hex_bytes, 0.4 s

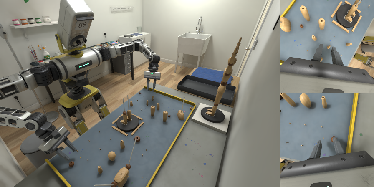R -335 578 376, 48 86 -13, -27 0 -96, 38. L 65 500 807, -13 87 -48, -96 0 27, 29. Base. Camera 643, -1 55 83, 100 2 0

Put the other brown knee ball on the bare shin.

7868EE81B78A7F18C2A85800800800800800800BC0800800800
